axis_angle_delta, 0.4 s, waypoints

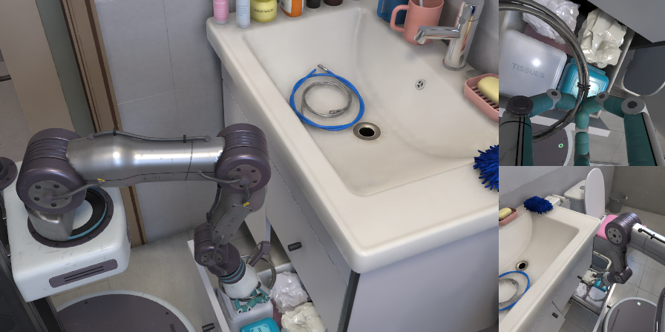R 367 -94 509, 36 -11 -92, -11 -99 8, 5, tips 0 -14 110, 6 3 109, -6 3 108. Camera 122 -694 1572, 25 66 -71, 93 -37 -1

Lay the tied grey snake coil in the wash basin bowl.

position: 0.3 1.0 15.6; rotation: 0.65 -0.33 -0.68 1.5; gripper: 0.3; thumb: 0.0 1.9 -1.5; index: -1.3 -1.5 -2.0; middle: 0.8 -1.1 -0.8
